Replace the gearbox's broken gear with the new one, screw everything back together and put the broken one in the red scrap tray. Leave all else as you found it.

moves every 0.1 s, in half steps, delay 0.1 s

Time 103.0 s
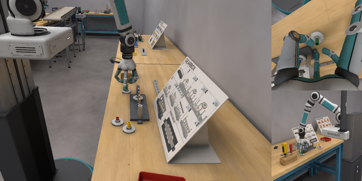C526 R489610498499600500597501525032t500476632i613464629m514519633r486519633l387464629e453453478

hold
R497498498
R497502498
R497520498
R494538498
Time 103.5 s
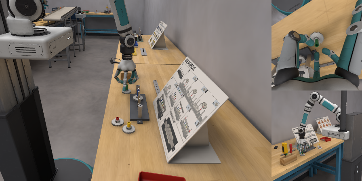C526 R488610499499600500597501525032t500476632i613464629m514519633r486519633l387464629e454454478

R494546498
R498542499
R500532497
R500522497500500497500
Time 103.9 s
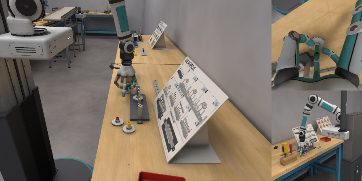C526 R488619499499600500597501525032t500476632i613464629m514519633r486519633l387464629e458461481

R497510498
hold
hold
hold
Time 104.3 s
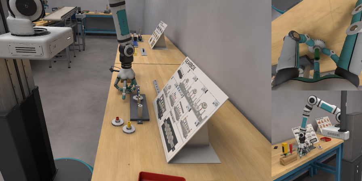C526 R488623499500600500597500525032t500476632i613464629m514519633r486519633l387464629e459463482

Rt500503500m498497500r502497500
Rt500505500m497496500r503496500
Rm497496500r503496500
Rt500504500m497496499r503496499
Rt500504500m497496499r503496499
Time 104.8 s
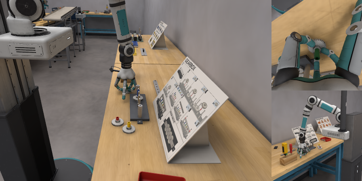C526 R488623499500600500597500525024t500480633i613464629m512516633r488516633l387464629e459463482

Rt500504500m497496500r503496500
Rt500505500m497496500r503496500
Rt500501499m500500499r501500499
Rt500502497i496501503m499499497r501498497l502501502
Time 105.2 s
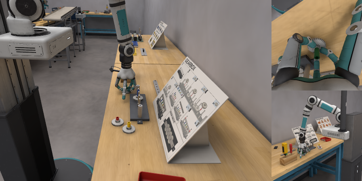C526 R488622499500600500597500525016t500484633i613464629m509513633r491513633l387464629e459463482

Rt500503497i494502505m498498497r502498497l505501504
R498490499i494502505r502497498l506502505
R498476499i494502505l506502505
R499454494i494502505l506502505
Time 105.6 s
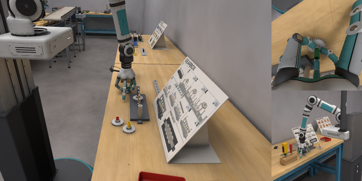C526 R488622499500600500597500525016t500484632i608465633m509513632r491513632l391465632e459463482

R503432490500504500500i494502504l506502505
R510422475502508501500i494502504l506502504
R519424454502510501500i493502504l506502504
R528438433500512500500i494502504l507502504
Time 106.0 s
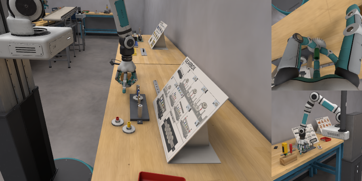C526 R489609496500600500597500522016t500484632i601468639m509513632r491513632l398467638e454453477

R536456419499512502500
R540472412499512502500i496501502l505502503
R542478408500514500500
R538484410498512499500
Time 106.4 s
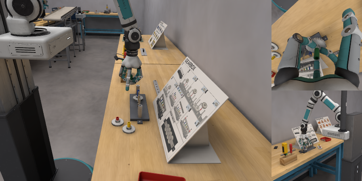C526 R497599480499600501599501514016t500484632i595469642m509513632r491513632l405469642e453446464

R536490416498510499500
R528502433500508500500
R518516458
R509518479498502499500
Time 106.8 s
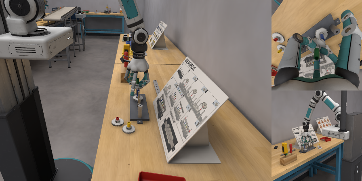C526 R505598463499600501600500506016t500484632i593470643m509513632r491513632l407470643e456446454

R502508491
hold
hold
hold
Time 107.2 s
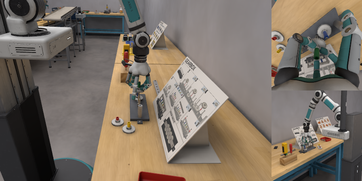C526 R506600460500600500600500505016t500484632i593470643m509513632r491513632l407470643e458448453

R498504496
R498508496
R500510497
R498508499
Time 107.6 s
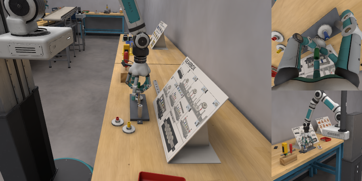C526 R506602460500600500600500505016t500484632i593470643m509513632r491513632l407470643e459449453

R498504499
hold
hold
hold
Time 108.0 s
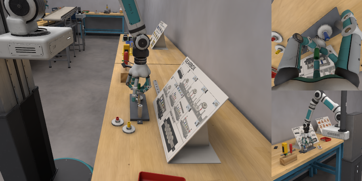C526 R506603460500600500600500505016t500484632i593470643m509513632r491513632l407470643e459450453

R497510498
R497520498
R497526498
R498528499
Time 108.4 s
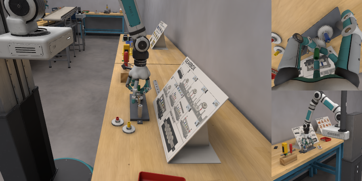C526 R506606460500600500600500505016t500484632i593470643m509513632r491513632l407470643e461451453

R497534498
R497536498
R497530498
R497522498
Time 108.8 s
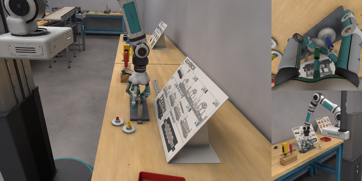C526 R506614460500600500600500505016t500484632i593470643m509513632r491513632l407470643e465457454

R498510499
hold
hold
Rt500502499m499498499
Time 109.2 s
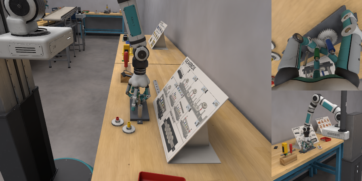C526 R506616460500600500600500505016t500484632i593470643m509513632r491513632l407470643e466459454

Rt500501500m500499500r501499500
Rt500499500m500501500r500501500
Rm500501500
Rm500501500r499501500
R497496498t500499500m501501500r499501500
R497478498t500496500m502503500r498503500
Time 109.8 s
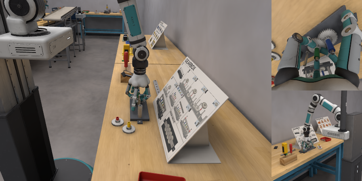C526 R506616460500600500600500505018t500483632i593470643m510514632r490514633l407470643e466459454

R500458497t500493500i507498496m504506500r496505500l494498496
R498436496i511496493m503504500l488496493
R496428492i512496492m502503500l488496492
R492440468i511497492l489496492
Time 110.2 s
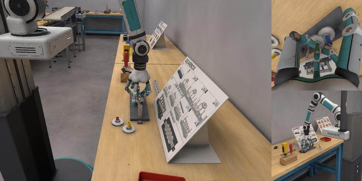C526 R506608460500600500600500505029t500477632i598468640m513518632r487518633l401468640e462453453

R487462439i508497494l492497493
R482484414i506498495l494498494
R479498401i505498496l496499496
R478506396
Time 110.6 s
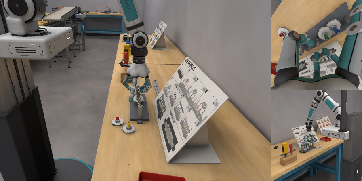C526 R504599448500600501600500505032t500476632i610464632m514519632r486519633l390464631e457446446

R478506396
R476508396
R477510397
R479524404
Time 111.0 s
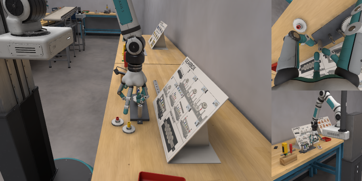C526 R499600426500600501600500505032t500476632i613463629m514519632r486519633l388464629e456446432

R482540417
R487550446
R494548475
R496528492
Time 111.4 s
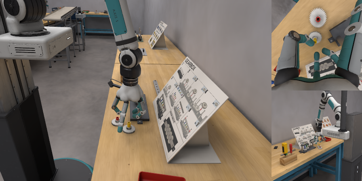C526 R496608409500600501600500505032t500476632i613463629m514519632r486519633l388464629e458452421

hold
R497498500
hold
hold
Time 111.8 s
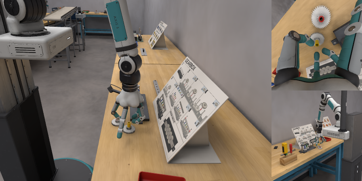C526 R496612408500600500600500505032t500476632i613463629m514519632r486519633l388464629e460455420

hold
R499500502
hold
R499498502
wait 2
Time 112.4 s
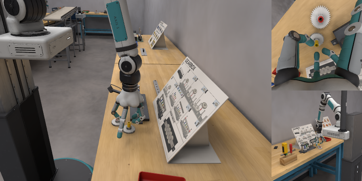C526 R496612408500600500600500505032t500476632i613463629m514519632r486519633l388464629e460455420

hold
R497526500
R496550499
R496550499
R497534500
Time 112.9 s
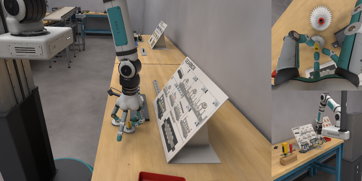C526 R495618408500600500600500505032t500476632i613463629m514519632r486519633l388464629e463459419

R497516500
hold
hold
hold
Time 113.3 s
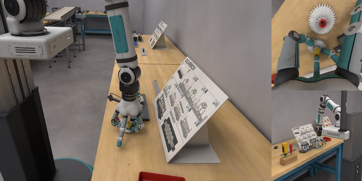C526 R495623408500600500600500505032t500476632i613463629m514519632r486519633l388464629e465463418

Rt500503500m498497500r502497500
Rt500505500m497496500r503496500
Rr503496500
Rt500504500m497496500r503496500
Rt500504500m497496500r503496500
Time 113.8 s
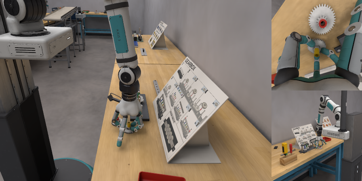C526 R495623408500600500600500505024t500480632i613463629m512516633r488516633l388464629e465463418

Rt500504500m497496500r503496500
Rt500505500m497496500r503495499
Rt500501499m499499499r501499498
Rt500502497i497501502m499498497r502498497l502500502
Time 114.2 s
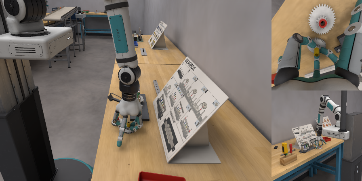C526 R495622408500600500600500505016t500484633i613463629m509513633r491513634l388464629e465463418

R497500500t500503497i494502505m498498497l504501504
R497490500i494502505m498497498r503497498l506502505
R497474500i494502505r502497498l506502505
R498452509i494502505l506502505
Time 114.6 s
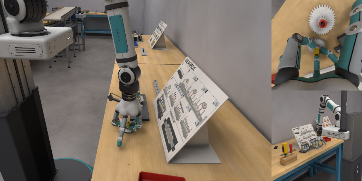C526 R495622408500600500600500505016t500484632i608465633m509513632r491513633l391465632e465462418

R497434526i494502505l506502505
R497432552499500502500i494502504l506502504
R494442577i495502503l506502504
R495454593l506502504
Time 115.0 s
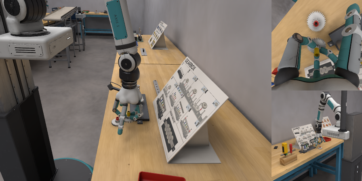C526 R495610414500600500600500505015t500484632i601467639m509512633r491512633l398467638e460452424

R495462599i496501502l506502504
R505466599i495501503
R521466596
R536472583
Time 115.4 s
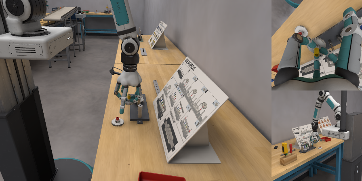C526 R495601435499600499600501505015t500484632i596469642m509512633r491512633l405469642e456445438

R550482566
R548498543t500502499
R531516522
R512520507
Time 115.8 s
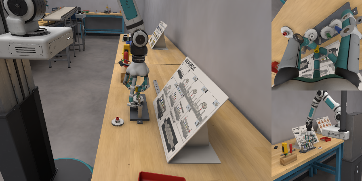C526 R504598450499600499600501505011t500486631i593469643m508511632r492511631l406469643e456445447

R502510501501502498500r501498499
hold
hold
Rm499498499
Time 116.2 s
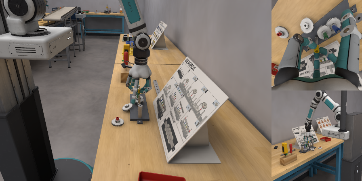C526 R506601451499600500600501504011t500486631i593469643m508511632r492510631l406469643e458448448

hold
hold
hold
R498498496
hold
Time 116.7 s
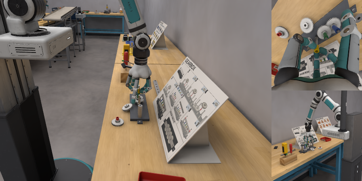C526 R506601451499600500600501504011t500486631i593469643m508511632r492510631l406469643e459448448

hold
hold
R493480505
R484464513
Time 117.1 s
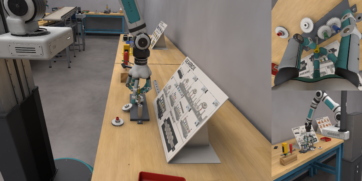C526 R506600451499600500600501504011t500486631i593469643m508511632r492510631l406469643e459448447

R468476531
R454502548500498500500
R443530562
R438550568
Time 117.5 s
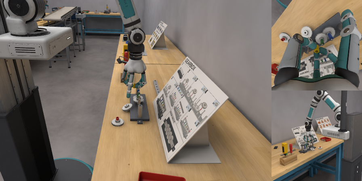C526 R497599461500600499600500505011t500486631i593469643m508511632r492510631l406469643e454444454

R435558571
R437558570
R439560564
R446562554
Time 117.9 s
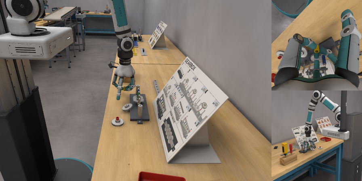C526 R486611475499600499600501505011t500486631i593469643m508511632r492510631l406469643e457449464

R464554535
R481542518
R493530505
R497522500
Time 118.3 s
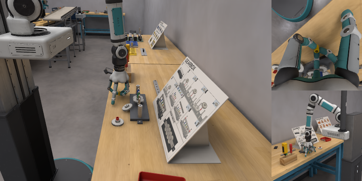C526 R479622482499600499600501505011t500486631i593469643m508511632r492510631l406469643e460458473

R498512499
hold
Rr502499500
hold
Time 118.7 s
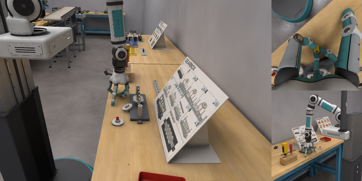C526 R479623482499600500600501505011t500486631i595468642m508511632r492510631l404469642e462461474

R498498499500500500500
hold
hold
hold
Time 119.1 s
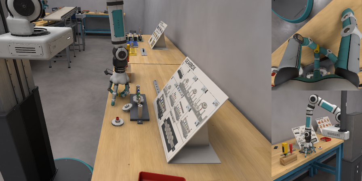C526 R479623482498600500600502505011t500486631i594468643m508510632r493510632l404469642e461460474

hold
R498498499500500500500
hold
hold
hold
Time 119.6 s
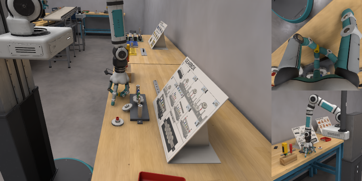C526 R479623482498600500600502505011t500486631i594469643m508510632r493510632l404469642e461460474

hold
Rt500502499m498499499r501498498
hold
hold
R498504496500498497500l501500500
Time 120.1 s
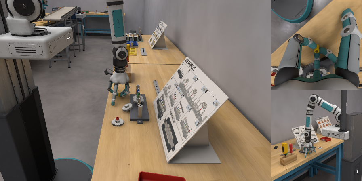C526 R479623482498600500600502505011t500486631i594469643m508511632r493510632l405469642e461460474

R497508495501498496500t500501500m500499500r501499500
R495508496500500497500t500499500i499500500m501500500r500501500l500501500
R497506498500502497500m501501500
R497506498r499501500l501501501
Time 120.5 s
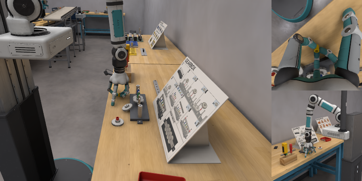C526 R479623482499600500600501505012t500485632i596469642m508511632r493511632l404469641e462461474

Rt500499500m501501500r499501500
R498506496500498500500t500497500m501502500r498502500l501500501
Rt500494500i503499499m504505500r496506500l498499499
Rt500492500i507498496m505507500r495507500l492498495
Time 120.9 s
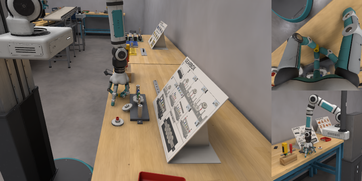C526 R479623482499600500600501505016t500483632i596468641m509513632r491512632l403468641e462461474

R497502498t500494501i511497493l491498494
R497484498i510498492l492498494
R497460498i512497489m501502501r498502501l489497491
R498438493i505499495l493498493
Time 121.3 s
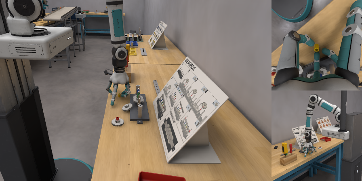C526 R479621482499600500600501506031t500476632i608465634m514519632r487519632l393466635e461460473

R498428483500500497500l495498496
R504434463502498494500i502499498
R508450442503494490500
R510472433502490484500i502499498
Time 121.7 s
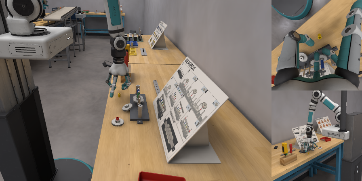C526 R480608477503600501600497507032t500476633i608465633m514519633r486519633l387463629e454448468

R507488439503488480500
R506494441502488478500i504499496
R508494432500486474500
R511496425497484472500i505498495
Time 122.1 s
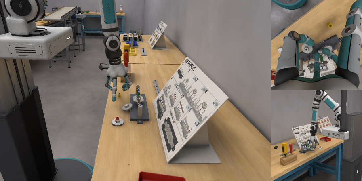C526 R482605464517598504597482516032t500476633i608465634m514519633r486519633l387463629e453444458

R513506426493486474500
R514518437490490477500
R516530461492494484500i502499498
R514532483496496492500i502499498
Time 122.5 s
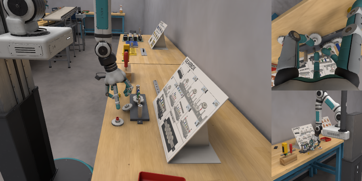C526 R486607450534594502591466526032t500476633i609464632m514519633r486519633l387463629e457446448

R507518495
Ri504499496
hold
hold
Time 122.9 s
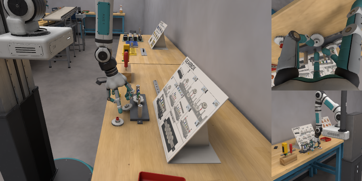C526 R488611449536593502590465527032t500476633i609464633m514519633r486519633l387463629e461451447

R506516499501502498500
R513532500501502496500
R513536500
R508530499
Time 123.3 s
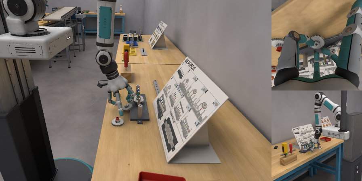C526 R490615449538593502589463526032t500476633i609464632m514519633r486519633l387463629e464455447

R507522498
R504516498
R501508498
Ri505498495
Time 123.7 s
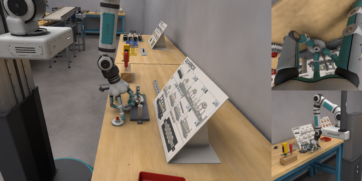C526 R491620449538593502589463526032t500476633i611464631m514519633r486519633l387463629e467460447

Ri505498495
Ri505498495
Rt500502500i501499499m499498500r501499500
Rt500505500i499500501m497496500r503496500
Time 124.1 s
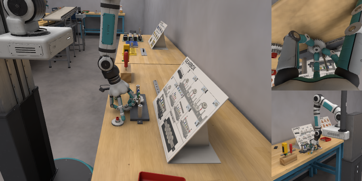C526 R491620449538593502589463526032t500476633i615463628m514519633r486519633l387463629e468460447

Rt500505500m497496500
Rt500505500m497496500r503496500
Rt500505500m497496500r503496500
Rt500505500m497496500r503496500
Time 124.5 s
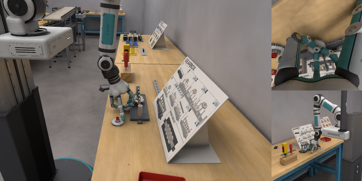C526 R491620449538593502589463526021t500482633i614463628m511515633r489515633l387463629e468460447

Rt500505500m497496500r503496500
Rt500501499m499499499r501499499
Rt500502497i498500502m498498497r502497497l502501502
Rt500503496i494502505m498497496l506502505
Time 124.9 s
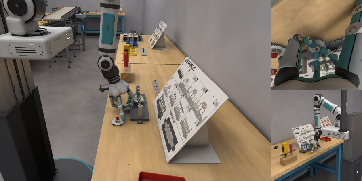C526 R491620449538593502589463526017t500484633i614463628m509513634r490514634l387463629e468460447

R498498499t500504497i492502507m498497497l506502505
R494486498i493502506m498498499l506502505
R490474497l506502505
R484458498i494502505l506502505
